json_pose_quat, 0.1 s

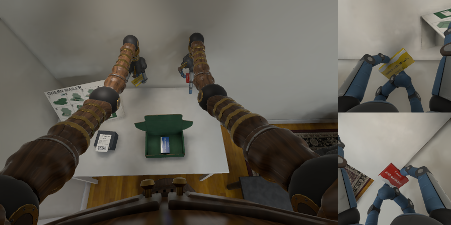R 852 -192 229, 0 0 -100, 99 -13 0, 107, tips 0 -152 151, 36 0 181, 0 -25 113, -35 0 180. L 854 155 229, 0 0 -100, -69 72 0, 106, tips 0 151 152, 33 1 181, 0 25 113, -32 -1 180. Base. Camera 106 -4 1099, 48 -3 -88, -6 -100 0
{"right": {"position": [0.852, -0.192, 0.229], "rotation": [0.001, 0.751, 0.661, 0.001], "gripper": 0.107, "thumb": [0.000, -0.152, 0.151], "index": [0.036, 0.000, 0.181], "middle": [0.000, -0.025, 0.113], "ring": [-0.035, 0.000, 0.180]}, "left": {"position": [0.854, 0.155, 0.229], "rotation": [0.001, -0.374, 0.928, -0.001], "gripper": 0.106, "thumb": [0.000, 0.151, 0.152], "index": [0.033, 0.001, 0.181], "middle": [0.000, 0.025, 0.113], "ring": [-0.032, -0.001, 0.180]}, "base": [0.000, 0.000, 0.000]}

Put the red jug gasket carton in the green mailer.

{"right": {"position": [0.852, -0.191, 0.248], "rotation": [0.001, 0.751, 0.661, 0.000], "index": [0.028, 0.000, 0.178], "ring": [-0.027, 0.000, 0.178]}, "left": {"position": [0.854, 0.155, 0.249], "index": [0.026, 0.001, 0.178], "middle": [0.000, 0.025, 0.114], "ring": [-0.024, -0.001, 0.178]}}
